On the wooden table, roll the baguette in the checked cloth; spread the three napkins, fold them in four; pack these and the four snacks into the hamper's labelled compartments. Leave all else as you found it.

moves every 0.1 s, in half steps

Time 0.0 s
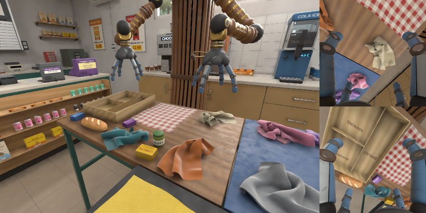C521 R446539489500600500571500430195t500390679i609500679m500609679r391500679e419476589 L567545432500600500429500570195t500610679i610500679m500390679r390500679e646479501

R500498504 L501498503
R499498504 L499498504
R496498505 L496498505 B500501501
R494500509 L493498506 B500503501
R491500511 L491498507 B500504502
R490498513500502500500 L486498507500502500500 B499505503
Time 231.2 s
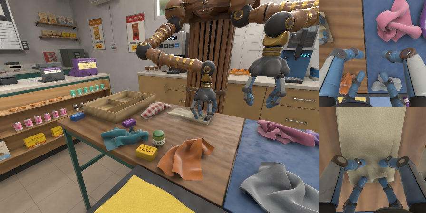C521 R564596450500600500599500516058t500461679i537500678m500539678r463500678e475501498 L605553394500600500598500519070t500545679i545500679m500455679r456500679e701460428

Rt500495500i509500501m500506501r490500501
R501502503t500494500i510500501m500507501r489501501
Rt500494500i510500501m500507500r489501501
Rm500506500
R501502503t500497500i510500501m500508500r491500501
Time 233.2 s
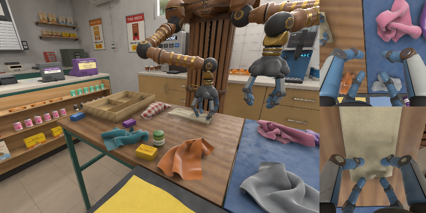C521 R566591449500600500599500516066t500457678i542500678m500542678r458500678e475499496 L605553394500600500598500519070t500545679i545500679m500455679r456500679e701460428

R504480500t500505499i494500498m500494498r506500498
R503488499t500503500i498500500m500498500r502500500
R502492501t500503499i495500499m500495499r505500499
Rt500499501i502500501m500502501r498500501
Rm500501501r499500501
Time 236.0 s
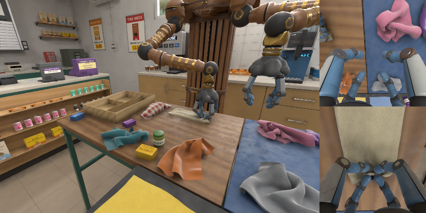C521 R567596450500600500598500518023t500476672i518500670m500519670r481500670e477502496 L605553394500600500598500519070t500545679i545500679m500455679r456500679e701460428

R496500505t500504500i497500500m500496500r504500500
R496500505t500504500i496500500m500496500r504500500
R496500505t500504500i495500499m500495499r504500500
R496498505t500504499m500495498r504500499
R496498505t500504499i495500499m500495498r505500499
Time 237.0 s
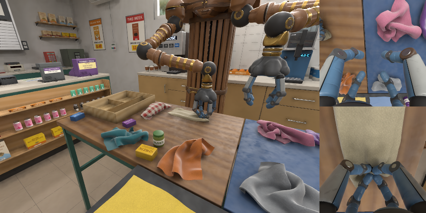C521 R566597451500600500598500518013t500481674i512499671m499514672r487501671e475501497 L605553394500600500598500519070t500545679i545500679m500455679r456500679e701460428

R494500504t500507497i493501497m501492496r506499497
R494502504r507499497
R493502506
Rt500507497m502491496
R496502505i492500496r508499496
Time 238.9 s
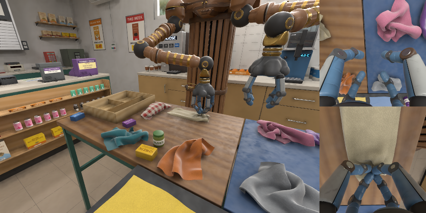C521 R563589453502600498598498518012t500482676i511499673m498514673r492500670e470498499 L605553394500600500598500519070t500545679i545500679m500455679r456500679e701460428

R493474508496500494500t500509495
R490474509497500492500
R489474511497500492500e472490515
R488474513494500493500
R487476512494500493500
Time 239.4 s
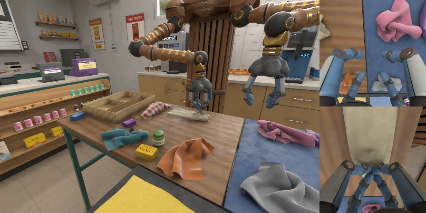C521 R561583454508599494598493518012t500482675i511500673m499514674r492500670e463496504 L605553394500600500598500519070t500545679i545500679m500455679r456500679e701460429

R484478513497500492500
R483480515497500492500
R483482517495500491500
R483484517495500491500
R481486514495500491500
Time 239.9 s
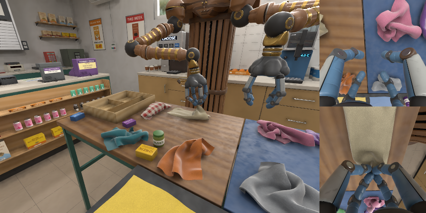C521 R556577458516598489597486519012t500482675i512500673m499514674r492500670e454496513 L605553394500600500598500519070t500545679i545500679m500455679r456500679e701460429

R481488516495500491500
R480488518494500489500
R480488518494500489500
R475490518495500491500
R478492517495500491500
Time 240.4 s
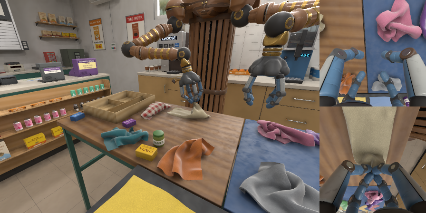C521 R551574462525595483596478520012t500482675i511500673m499514674r492500670e445498525 L605553394500600500598500519070t500545679i545500679m500455679r456500679e702460429

R481494516495500491500
R487496512
R493496508499500497500
R496498505
hold
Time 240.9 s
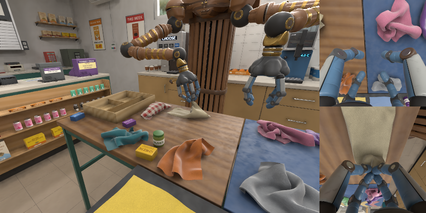C521 R548573464529594481595475520012t500482675i511500673m499514674r492500670e441498533 L605553394500600500598500519070t500545679i545500679m500455679r456500679e702460429

hold
hold
R502500501499500502500
R505502498501500503500
R511504494502500505500
R516506491503500508500
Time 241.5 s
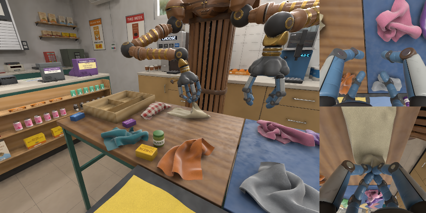C521 R550574462526595483595478520012t500482675i511500673m499514674r492500670e443498529 L605553394500600500598500519070t500545679i545500679m500455679r456500679e701460429

R519508490505500509500e528490451
R520512489507500509500
R520512487506500511500
R520514489506500511500
R519514490504500510500
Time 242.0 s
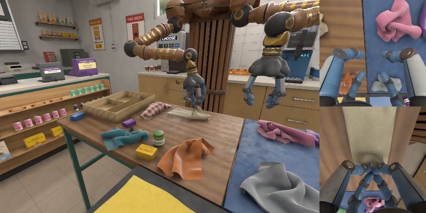C521 R555578459516598489597486519012t500482675i511500673m499514674r492500670e451497516 L605553394500600500598500519070t500545679i545500679m500455679r456500679e701460429

R519514490505500509500
R517516490505500509500
R517516490503500508500
R518518492503500508500
R518520492505500509500
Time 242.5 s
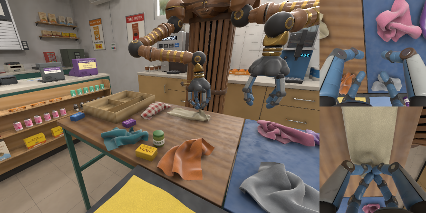C521 R560584455509599494598493518012t500482675i511500673m499514674r492500670e461497506 L605553394500600500598500519070t500545679i545500679m500455679r456500679e701460428

R516520491506500507500
R516520491504500506500
R514520493501500507500
R515520495501500507500
R515520495502500505500
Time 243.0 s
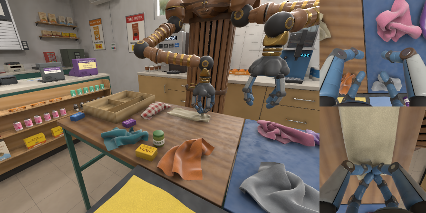C521 R564590453502600498598498518012t500482675i512500673m499514674r492500670e470499499 L605553394500600500598500519070t500545679i545500679m500455679r456500679e701460428

R514520497503500503500
R513520501
R510518502499500502500
R507512503499500502500
R506506502t500509496i490500495r504500498e512498492
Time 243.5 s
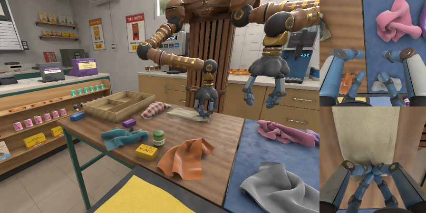C521 R568594452500600500598500518012t500483675i512500673m499515674r493500670e476501497 L605553394500600500598500519070t500545679i545500679m500455679r456500679e701460428

R501504503
R499500502500500500500m501487493
Rt500510495i490500494r505500497
Rm502486493
Ri490500494r506500497
Ri489500494m502486492
R499504502t500511494
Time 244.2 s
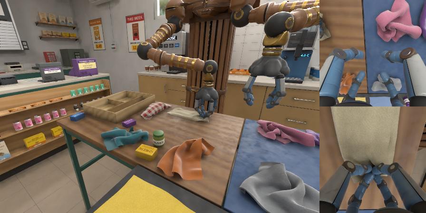C521 R568595452500600500598500518012t500483677i511500674m498514675r493500671e476501497 L605553394500600500598500519070t500545679i545500679m500455679r456500679e701460428

R501506503t500510495i490500495m502487493r504500498
Rt500505498i498500499m502495497r498500502
R503500503t500496501i509500503m502506502r487500506
R504500501t500493502i514500505m502510504r483500508
R504500501t500491502i515500505m501512504r484500506
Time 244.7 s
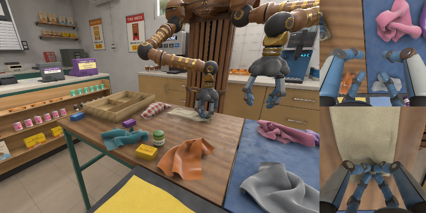C521 R568596452500600500598500518022t500479678i520500677m500521678r480500677e477501496 L605553394500600500598500519070t500545679i545500679m500455679r456500679e701460428

R504498501t500492502i511500503m500510503r489500503
R504500501t500493501m500505501
Rt500491500i507500500m500507500r493500500
R502500501t500492501m500504500
R504500501t500490501i510501501m500506500r491501501
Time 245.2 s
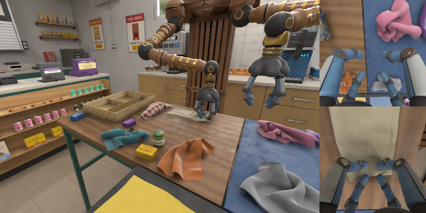C521 R569596451500600500598500518042t500468678i530499678m500530679r471499678e478501496 L605553394500600500598500519070t500545679i545500679m500455679r456500679e701460428

R504500501t500492501i509501501m500505500r491501501
R502500501t500490501i511501501m500507500r489501501
R502500501t500492500i509501500m500507500r489501500
R502500501t500492500i509501500m500506500
R501500503t500491500i509501500m500506500r496500500
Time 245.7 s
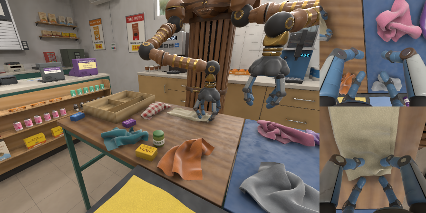C521 R570596451500600500598500518063t500456678i542500678m500539679r457500678e479501495 L605553394500600500598500519070t500545679i545500679m500455679r456500679e701460428

R503500503i508501500m500505500
R504500501t500492500i510501500m500506500r497500500
R504500501
Ri504500500m500499500r501500500
Rt500507499i490500498m500488497r511500497
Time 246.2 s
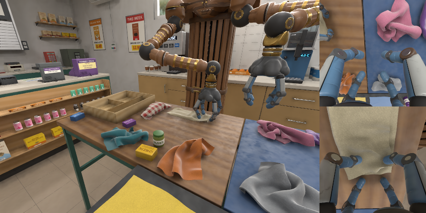C521 R571596451500600500598500518076t500448678i550500678m500544679r456500678e480502495 L605553394500600500598500519070t500545679i545500679m500455679r456500679e701460428

Rt500515496i480500495m500480493r520500493
Rt500517495i477500493m500479491r521500492
Rt500511497i485500496m500486495r514500495
Rt500492504i512500505m500519506r482500506
Rt500489505
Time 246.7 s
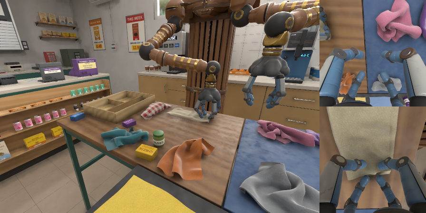C521 R571596451500600500598500518053t500460677i536500676m500532675r467500675e479502495 L605553394500600500598500519070t500545679i545500679m500455679r456500679e701460428

R499494502
R499490502
R499484502
R499478502r500499500
R499474502t500501500i500500501m500499500
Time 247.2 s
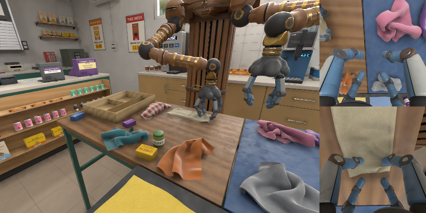C521 R571592451500600500598500518072t500454679i545500679m500546679r455500679e479500495 L605553394500600500598500519070t500545679i545500679m500455679r456500679e701460428

R499472504
R497474503500508500500i499500500
R494476504500518500500t500501500r501500500e494492498
R487478506500524500500
R478478506500528500500
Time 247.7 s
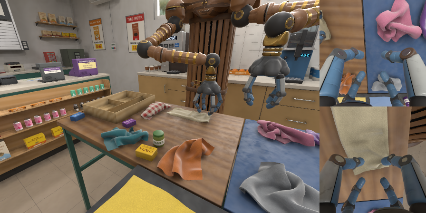C521 R569585451500600500600500503069t500456679i545500679m500545679r455500679e476498495 L605553394500600500598500519070t500545679i545500679m500455679r456500679e701460428

R467480506500530500500
R460480508500532500500t500501500i499500500m500499500r501500500
R457482511500532500500t500503499i495500499m500496499r504500499
R455482510502530501500t500501500i499500500m500499500r501500500
R452484507502530501500e469498524
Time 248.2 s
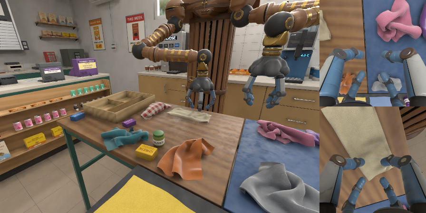C521 R557580453500600500596500473065t500458678i542500679m500543678r458500678e467500502 L605553394500600500598500519070t500545679i545500679m500455679r456500679e701460429

R454486507500530500500i501500501m500500501r500500501e468498526
R456488508500530500500e472504526
R461490506500532500500e478508523
R469494503500532500500i499500500
R475498503500530500500
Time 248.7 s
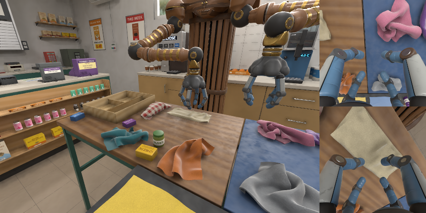C521 R547578454501600500584499445066t500457679i543500679m500543679r458500679e459501510 L605553394500600500598500519070t500545679i545500679m500455679r456500679e701460429

R480498503501530503500
R480498501501530503500
R483498500500530500500
R485500500498532499500
R485500500500532500500e497510512
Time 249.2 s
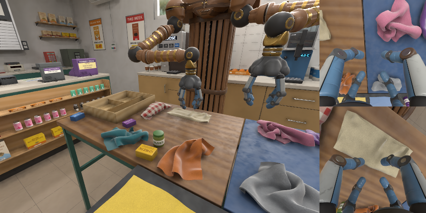C521 R542578454500600500564500423066t500457679i542500679m500543679r458500679e458506515 L605553394500600500598500519070t500545679i545500679m500455679r456500679e701460429

R485498500500530500500
R487498499500530500500
R489500500500530500500
R489500500499530502500
R489498500499530502500
